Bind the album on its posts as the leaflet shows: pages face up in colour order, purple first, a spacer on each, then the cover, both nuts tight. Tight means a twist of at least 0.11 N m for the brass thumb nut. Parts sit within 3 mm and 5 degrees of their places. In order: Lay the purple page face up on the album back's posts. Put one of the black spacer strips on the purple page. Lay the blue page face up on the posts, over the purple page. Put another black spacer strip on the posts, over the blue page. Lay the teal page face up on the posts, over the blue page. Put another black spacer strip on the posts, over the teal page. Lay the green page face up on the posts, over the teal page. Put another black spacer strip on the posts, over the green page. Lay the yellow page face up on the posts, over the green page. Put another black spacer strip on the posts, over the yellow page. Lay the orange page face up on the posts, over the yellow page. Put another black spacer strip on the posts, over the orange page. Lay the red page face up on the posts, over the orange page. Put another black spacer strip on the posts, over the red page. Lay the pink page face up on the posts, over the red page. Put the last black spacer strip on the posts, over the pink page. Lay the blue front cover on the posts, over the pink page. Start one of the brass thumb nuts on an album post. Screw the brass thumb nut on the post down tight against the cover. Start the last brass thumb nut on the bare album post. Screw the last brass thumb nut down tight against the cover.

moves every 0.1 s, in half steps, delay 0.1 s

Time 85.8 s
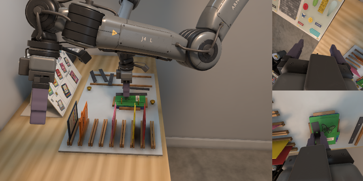C529 R495654514500600500498500600021e496557587 L452585367490593464470531590094e542556404

hold
hold
hold
hold
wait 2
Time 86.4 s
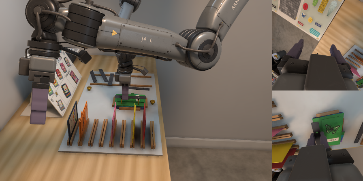C529 R495655512500600500501500600021e497558585 L452585367490593464470531590094e542556404

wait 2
R498502501
R498508501
R498514501e493498496
R499524502499500502500
R498534501
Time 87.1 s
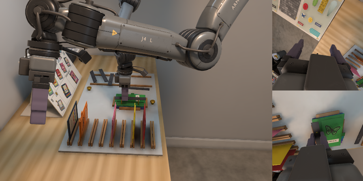C529 R494658512500600500501500600021e496558585 L452585367489593464470531590094e542555404

R502530501500500500500
R501518498
R498508499
hold
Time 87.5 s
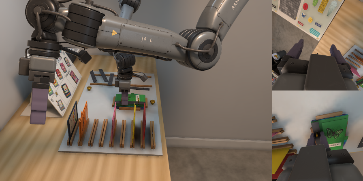C529 R494663512500600500501500600021e496559583 L452585367490593464470531590094e542555404

R500500500
hold
hold
hold
R500500500500500500510
R500500500500500500508
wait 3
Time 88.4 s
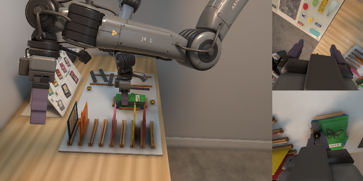C529 R494663512500600500501500600029e496559583 L452585367490593464470531590094e542555404

hold
R500490500
R500474500500498500500
R501448496499490502500
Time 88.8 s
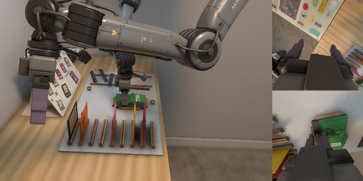C529 R494661512500600500500500600029e496558584 L452585367490593464470531590094e542555404

R503420490497480503500e484482518
R505408483494466506500
R509412471491452508500
R515430459491442510500
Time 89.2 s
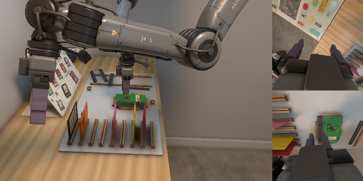C529 R495644509496600496481503598029e494555587 L452585367489593464470531590094e542555404

R515450450490438512500
R518468447490436512500
R520482443488436511500e473494479
R520492441488436511500e470492476
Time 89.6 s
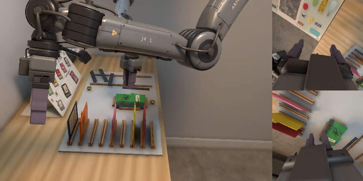C529 R499634497492598484433507574029e487553584 L452585367490593464470531590094e542556404

R521496439488436511500e471494470
R522498436488436511500e473496465
R522498436488436511500e475498459
R522502434489440509500e477502453
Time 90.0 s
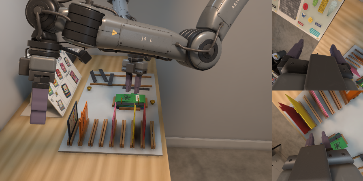C529 R504634483495596472406504533029e481553576 L452585367490593464470531590094e542555404

R521506433491448510500e480506448
R516508442491460508500
R510508461495476503500
R505506478498490501500
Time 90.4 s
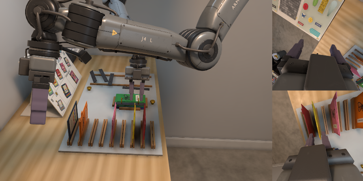C529 R507635470499594466400500503029e478554566 L452585367490593464470531590094e542556404

hold
R501500498500500500500
hold
R500500500
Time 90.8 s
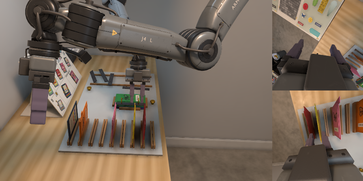C529 R507636469499594466400500502029e478554565 L452585367490593464470531590094e542556404

hold
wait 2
R493510496
R488524490
R491536489
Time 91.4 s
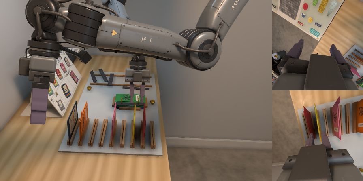C529 R506637469499594466400500502029e479555564 L452585367490593464470531590094e542556404

R495542490
R498536493
R499524498
R499512502
